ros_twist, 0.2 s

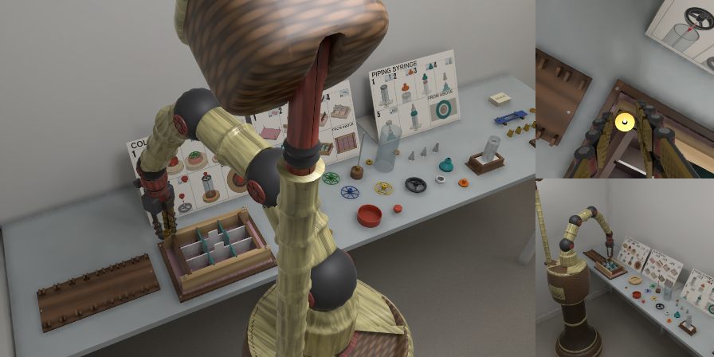R 664 -68 97, 0 0 -100, 12 -99 0, 30. Base. Camera -242 515 1317, 46 -55 -69, -77 -64 0

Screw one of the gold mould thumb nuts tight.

twist: {linear: {x: -0.004, y: -0.005, z: 0.014}, angular: {x: -0.01, y: 0.02, z: 2.01}}
gripper: {position: 0.030}
cmd_vel: {linear: {x: 0.000, y: 0.000}, angular: {z: 0.00}}
